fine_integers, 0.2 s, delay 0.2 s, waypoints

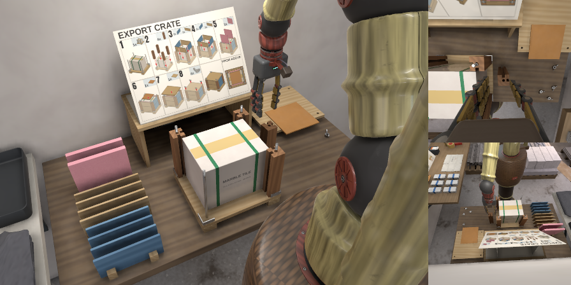R 535 -367 259, 1 0 -100, -23 -97 0, 52. Base. Camera -40 346 917, 57 -48 -67, -67 -75 -3
53497,-36708,25868,-31165,3654,-114,5233,0,0,0

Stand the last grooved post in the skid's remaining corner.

52089,-37525,21845,-31272,3528,-56,5233,-29,25,-7
